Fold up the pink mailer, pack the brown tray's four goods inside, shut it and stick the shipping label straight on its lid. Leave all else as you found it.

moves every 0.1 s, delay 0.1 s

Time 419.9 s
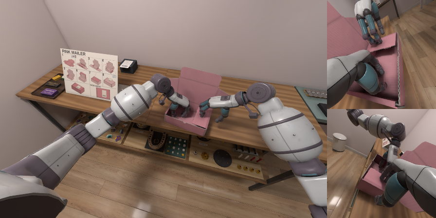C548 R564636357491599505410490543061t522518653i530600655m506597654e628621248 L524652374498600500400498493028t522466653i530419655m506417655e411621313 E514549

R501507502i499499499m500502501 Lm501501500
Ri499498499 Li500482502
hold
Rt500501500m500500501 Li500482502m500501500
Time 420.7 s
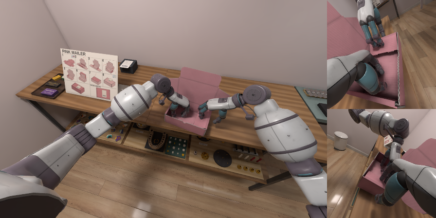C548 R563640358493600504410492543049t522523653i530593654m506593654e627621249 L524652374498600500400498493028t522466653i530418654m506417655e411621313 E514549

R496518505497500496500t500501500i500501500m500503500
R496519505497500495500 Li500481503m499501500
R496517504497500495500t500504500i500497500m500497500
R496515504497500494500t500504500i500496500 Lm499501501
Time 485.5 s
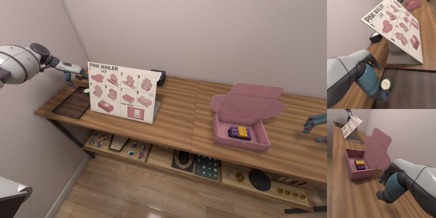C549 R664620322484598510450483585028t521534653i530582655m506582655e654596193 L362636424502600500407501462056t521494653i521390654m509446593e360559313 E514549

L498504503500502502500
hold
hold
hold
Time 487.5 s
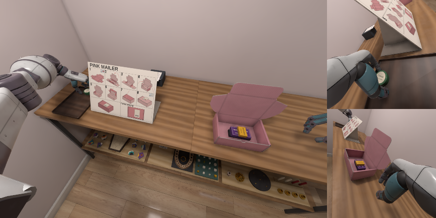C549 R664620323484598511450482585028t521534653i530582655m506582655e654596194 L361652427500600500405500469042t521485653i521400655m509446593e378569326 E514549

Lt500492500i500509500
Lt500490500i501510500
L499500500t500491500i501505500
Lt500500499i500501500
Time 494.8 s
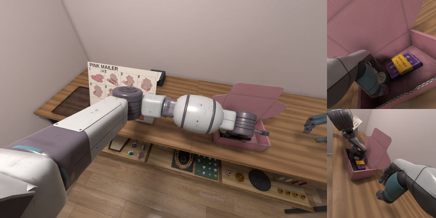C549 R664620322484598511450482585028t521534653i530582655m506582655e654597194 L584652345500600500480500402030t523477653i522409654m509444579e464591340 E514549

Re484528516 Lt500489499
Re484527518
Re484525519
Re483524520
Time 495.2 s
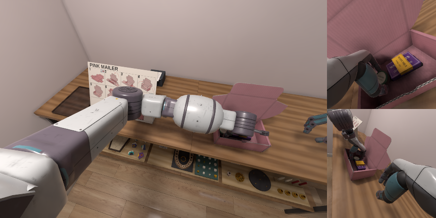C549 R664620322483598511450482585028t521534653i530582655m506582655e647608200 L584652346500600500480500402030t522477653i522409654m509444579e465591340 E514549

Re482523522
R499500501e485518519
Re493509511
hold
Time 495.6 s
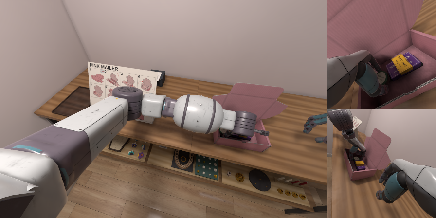C549 R664620322483598511450482585028t521534653i530582655m506582655e640618209 L584652346500600500480500402030t522477653i522409654m509444579e465591340 E514549

hold
hold
Rt500496500i500503500m500503500 L499502501t500494499i501506499
R498497502500501501500 L499501501t501500500i500501500
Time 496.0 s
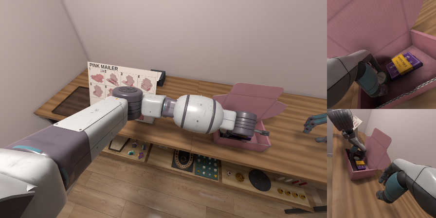C549 R664620322484598511450482585028t521534653i530582655m506582655e639618209 L584652345500600500480500402030t522477653i522409654m509444579e464591340 E514549

R488479511498509504500t500497500 L499500501t500501500i500499500
R478460520497517507500 L499498500
R472450524496521508500 L499495500t500501500i500499500
R470450525496521509500e502495521 L499489500i500499500
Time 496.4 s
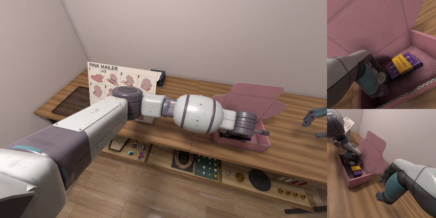C549 R659611327480597511462482591034t521531653i530585655m506585655e640618212 L584652345500600500480500402033t522479653i522407654m509444579e464591340 E514549

R471450525497521509500e502494525 L500473501t500505500i500495500m500500501
R472450524497521509500e503492527 L500458499t500507500i500492500m500501506
R471451524497521509500e504489530 L500455490500500497500t499505500m500500507
R468454526497521509500e504488534 L500459479501500493500m500500507
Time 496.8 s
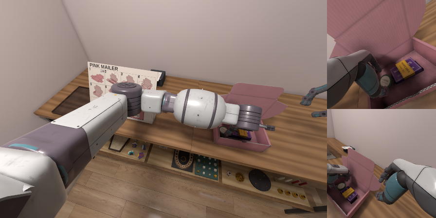C549 R646589337471595513494485599034t521531653i530585655m506585655e641614222 L584641345500600500480500402039t522483653i522403654m509445581e464586342 E514549

R461466530498515506500e499491536 L500469466502501488500m500500507
R455480533499509504500e493495537 L501481459502501485500m500501506
R456492532e489500534 L504497463501500487500
R461500528 L507511473501500491500m500500502
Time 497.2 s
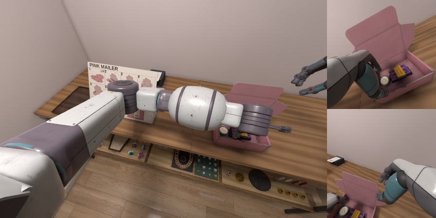C549 R630574350465592516518490598034t521531653i530585655m506585655e641610238 L585627333517599503480506402043t521486653i522399654m509446591e461586342 E514549

R473502520 L507513482500501494500
R484500512 L505507490500501496500
R492500505 L502504495
R497501501500500500500 L500502497500500500500
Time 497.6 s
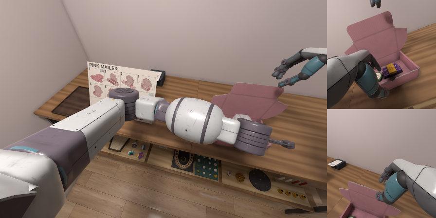C549 R617574359465592516519490598034t521531653i530585655m506585655e637610247 L587630324527596503480509402043t521486653i522399654m509446592e461592339 E514549

hold
hold
hold
hold
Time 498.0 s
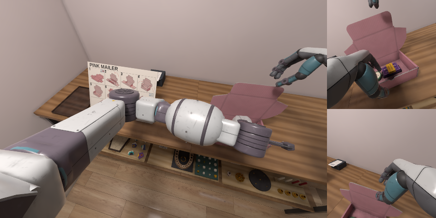C549 R616574359465592516519490598034t521531653i530585655m506585655e637611247 L588630324527596503480509402043t521486653i522399654m509446592e461593339 E514549

R501512499t500503500i500496500m500496500 L501509500t500496500i500504500e500501499
R501524499499500500500t500505500i500495500m500494500 L502518500t500495500i500505500e499505497
R500529499i500495500m500494500 L502522499t500495500i500505500e498509495
R500523500t500504500i500494500m500494500 L501519500t500496500i500504500e497509496
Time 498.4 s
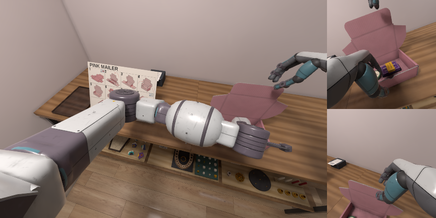C549 R617580359465592516519491598029t521533653i530582655m506582655e636613245 L588634324527596503480509402039t521483653i522402654m509446592e461594339 E514549

R500517499t500503501i500494500m500494500 L500512500500500499500t500496500i500504500e497506498
R500512500t500503501i500494500m500494500 L499505500t500496500i500504500e498502499
R500506500t500504500i500494500m500494500 Lt500496500i500504500
Rt500506500i500494500m500494500 Lt500496500i500504500
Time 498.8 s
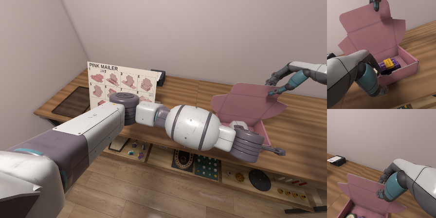C549 R616587359465592516519491598017t522537654i530575655m506574655e634617240 L588640323527596503480509402031t521478653i522407654m509446592e460596337 E514549

Rt500506500i500494500m500494500 Lt500496500i500504500
Rt500506500i500494500m500494500 Lt500496500i500504500
Rt500506499i500495499m500496499 Lt500496500i500504500
Rt500506499 Lt500496500i500504500
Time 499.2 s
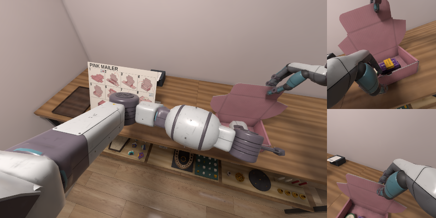C549 R616588359465592516519491598003t522544654i530568655m506567655e634617240 L588640324527596503480509402024t521473653i522412654m509446592e460596337 E514549

Rt500507497i499495498m500497498 Lt500496500i500504500
Rt502520493i499487495m501493497 Lt500495500i501504500
Rt504531487i499479491m501489495 Lt500495500i501504500
Rt504534485i499477489m501488494 Lt500495500i501504500
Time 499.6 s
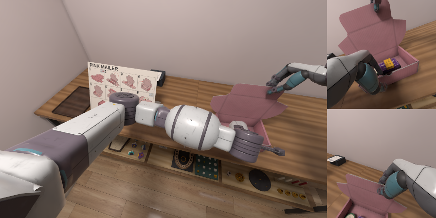C549 R616588359465592516519491598000t522547653i530565655m506565654e634617240 L588640324527596503480509402017t522468653i523417655m509446592e460596337 E514549

Lt500496500i500504500
Lt500495500i500504500
Lt500495500i500504500
Lt499495500i500504500
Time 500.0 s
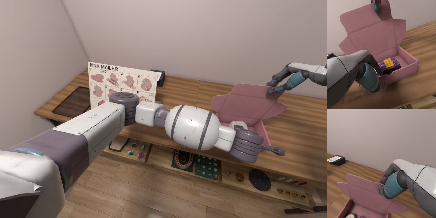C549 R616588359465592516519491598000t521547653i528564654m506564654e634617240 L588640324527596503480509402009t522462653i524422655m509446592e460596337 E514549

Lt499495500i500504500
R500499500501500500500 Lt500495500i501504500
R500500498509500499500 Lt500495500i500504500
R499501496518500497500 Lt500495500i500504501
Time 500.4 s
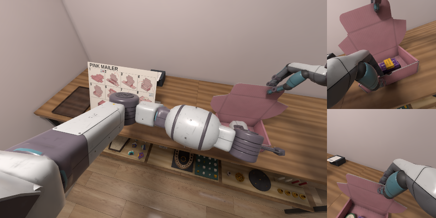C549 R616588359465592516519490598000t521547653i528564654m506564654e634618240 L588640324527596503480509402000t521456653i524427655m509446592e460596337 E514549

R499502493524500495500 Lt500495500i500504501
R499502492527500494500e466539462 Lt500495500i501506500
R499503492528500495500 Lt500497499i501506498
R499504493528500496500 Lt501485494i503518493m500500497
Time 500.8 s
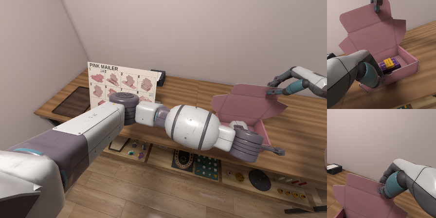C549 R616588358470585544517459590000t522548653i528566655m506564654e625630227 L588640324527596503480509402000t521451654i524430656m509446592e460596338 E514549

R500505494528499496500 L500502500t503473487i505529486m500501496
R500505496527498497500t503532486i500474488 L500504500t505467484i507533483m500500496
R501506497525498498500e473517473 L500505500t504469485m500500496
R501507498522497499500e480511478 L500505500i506533483m500500496
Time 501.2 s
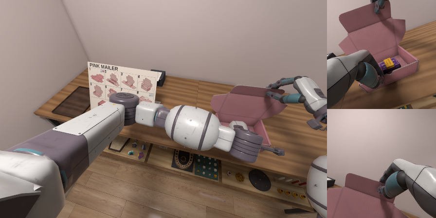C549 R616589357473563573512427568000t522548653i529567655m506564654e610643211 L588640324528596503481509402000t522448652i525432655m509446589e460597337 E514549

R501507496517497499500 Lm500500496
R500507492513498500500 L500505499m500500496
R499508486507498501500
R498510481502498502500 Lm500500496
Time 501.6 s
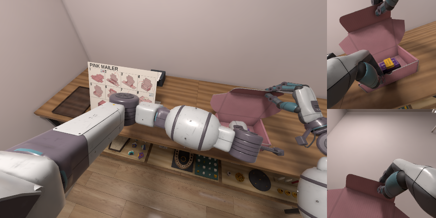C549 R616591355471545585509413549000t522549652i530568655m506564654e603646203 L588640324528596504481509402000t522448652i525432655m509446583e460597337 E514549

R497513479497498502500
R497517480494497503500t502529487
R498519483492498503500 Lm500499498
R499519487492499503500
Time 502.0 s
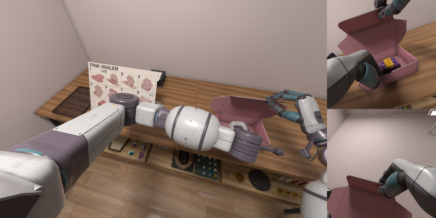C548 R614595346468546583510415551000t522549652i530566655m506566655e602646193 L589640324528596504481509402000t522448652i525432655m509446580e461597338 E514549

R500514494494499502500t504531486i499477489m501485493
R501510500496499501500t505533484m501485493
hold
hold
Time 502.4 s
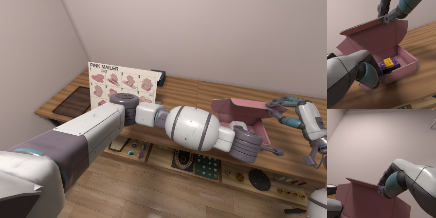C548 R613598341467550580511418556000t521547653i529564654m507568655e603645188 L589640324528596504481510402000t522448652i525432655m509445578e461597338 E514549

hold
R503509503t502519493i500488495m500491497 L500507501
R503511501t500502500i500499500m500499500 L500508501
R503514497496499501500t500499500i500501500m500501500
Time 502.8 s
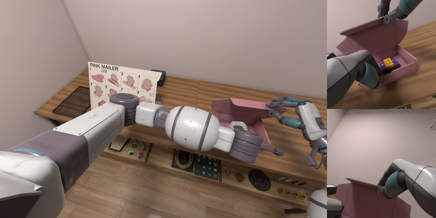C548 R613598341467550580511418556000t521547653i528564654m507569655e603645188 L589640324528596504481510402000t522448652i525432655m509445578e461597338 E514549

R502515494
R501516493496500501500t501500499i500500499 L500508500
R500518494495501500500i500499499m500496498
R500520497494501500500t501498499i500502499m499496497
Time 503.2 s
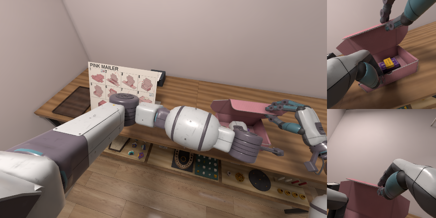C548 R613602337467552579512419558011t520542653i528568655m508579658e602644184 L589640324528596504481510402000t522448652i525432655m509445578e461597337 E514549

R501521502493501501500t501495499i500510499m499496496
R502520511491501502500t502493499i501515499m498497495
R504517519490501502500t502491499i501513500m498495494
R506512527490501501500t501494500i501506501m498496496
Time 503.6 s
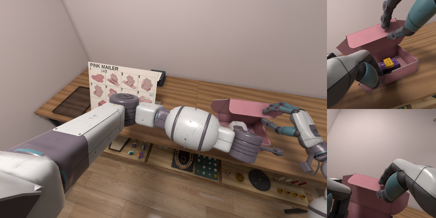C548 R613608338468558575513424564026t521535653i529580654m507583655e602644182 L589640324528596504481510402000t522448652i525432655m509445578e461597337 E514549

R506508530491501500500t500499501m498499498
R506504530490502500500e512499536
R505498525490502500500m498500501e512499535
R502484509490502500500m499501502e515495524
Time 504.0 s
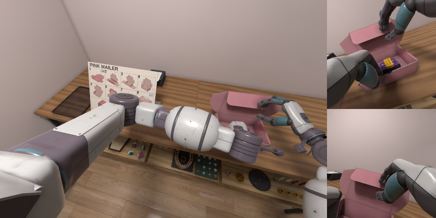C548 R615610350469567568514433573030t522532653i530583655m505581651e607643194 L589640324528596504481510402000t522448652i525432655m509445578e460597337 E514549

R499471492490502500500m499502503e519490513
R498463488490502500500m500503503e523486514
R501465492490501498500m500503502e530480518
R520469491489495496500m501502501e546466512
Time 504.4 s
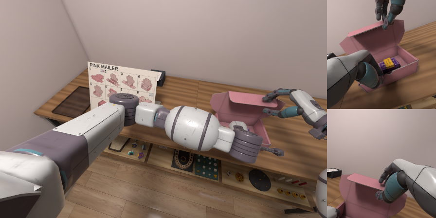C548 R615598347471576558516444581031t522532654i530583655m504583654e615639202 L588640324528596504481510402000t522448652i525432655m509445578e460597337 E514549

R540475486489488495500m501500500e556454502
R551491481492482495500e548456493
R552508480496478495500e532468492
R550521483499475494500e520479498
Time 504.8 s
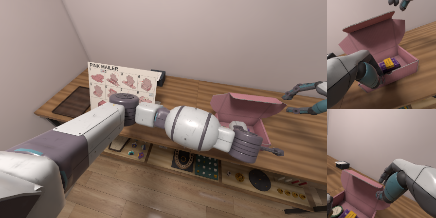C549 R631591340469586541496455589031t522532654i530583655m505584655e635623204 L588640324528596504481510402000t522448652i525432655m509445578e460597337 E514549

R547529487501474494500e514485508
R542538498502476496500e509491519
R536544510502480498500e506494531
R529543518502484499500
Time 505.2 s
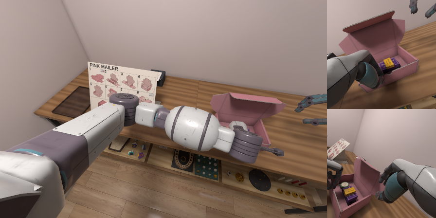C548 R650604336462587531462455581031t522532654i530583655m505584655e641617206 L588640324528596504481510402000t522448652i525432655m509445578e460597337 E514549

R522537520502487499500
R515527516502491498500
R509517510501495499500
R504508504500498499500
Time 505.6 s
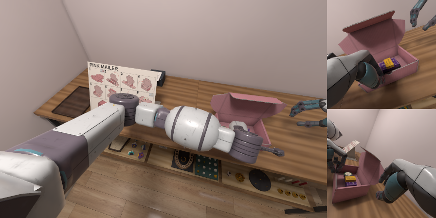C549 R658617342458587527448452571031t522532654i530583655m505584655e642615220 L588640324528596504481510402000t522448652i525432655m509445578e460597337 E514549

hold
hold
hold
R501501501
hold
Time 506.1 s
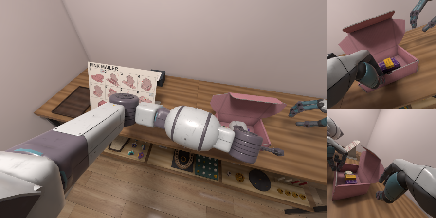C549 R659619343458587527447453571031t522532654i530583655m505584655e642614222 L588640324528596504481510402000t522448652i525432655m509445578e460597337 E514549

R501502508500498501500t500505500i500496500m500496500 Lt503471487i506531485
R501504519502493502500t500506500i500494500m500494500 Lt503473487i506530485
R501506529502489502500t500506500i500494500 L500509500t503474488i506529486
R502506532502488502500t500505500i500494500m500494500
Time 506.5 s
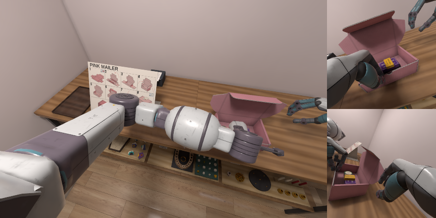C548 R659620348455586525443451566022t522537654i530578655m505579655e642613229 L588640324528596504481510402000t522448652i525432655m509445578e460597337 E514549

R498505529502490502500t500505500i500494500m500494500 Lt503474489i505528487
R490505524502492501500t500505500i500494500m500494500 Lt503475489i505527487
R483505518501495500500t500505500i500494500m500494500
R477505512t499505500i500493500m500494500
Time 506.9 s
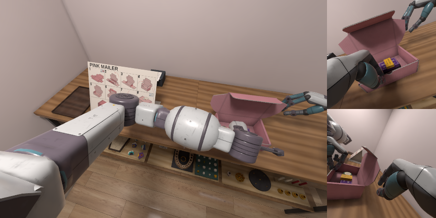C549 R656622359449583521436447556009t522543654i530571655m505572655e640607247 L588640324528596504481510402000t523449652i526432655m509445578e460597337 E514549

R478504500t499505500i500494500m500494500
R486504484501502501500t500506499i500496499m500495499
R492504475502505502500t500504499i500496499m500498499
R491505473503508503500t501511496i500492497m501496498
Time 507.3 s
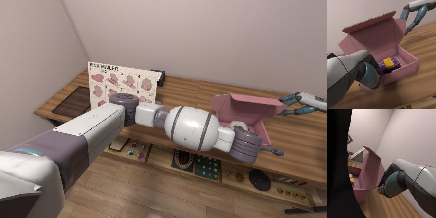C549 R648623356449583522437447556000t521549653i530565655m505565654e637612244 L589640324528596504481509402000t523449652i526432655m509445578e460597337 E514549

R486505476504511504500t502513495i500490496m501496498
R481505478505514506500t501505498i500496498m500499499
R476505483507516507500t501501500i500499500m500501501
R473504488508518506500t500501500
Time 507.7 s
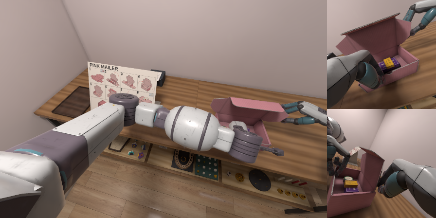C549 R641624347450579536451440563000t521550652i530563654m506563653e632625224 L588640324528596504481509402000t523449652i526432655m509445578e460597337 E514549

R472502495508519505500
R472501502508519505500i500500499
R474501510508519504500
R477501516507521503500
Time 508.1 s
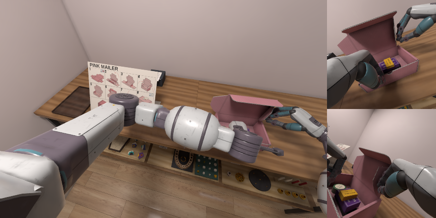C548 R630624347458570558473430566000t520549653i530563654m506564654e616639209 L588640324528596504481510402000t523449652i526432655m509445578e460597337 E514549

R482501519506521502500t501502499
R486502520504519501500i500499500
R490503518503516501500
R494503513502511500500
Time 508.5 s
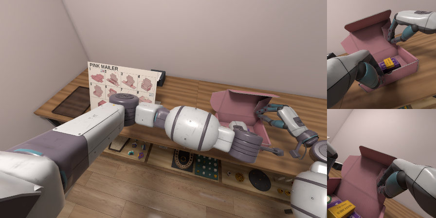C548 R624624355475565572493425565000t521549653i530564654m506563654e599648205 L588640324528596504481510402000t523449652i526432655m509445578e460597337 E514549

R497502508501506500500
hold
Rt501503499
hold
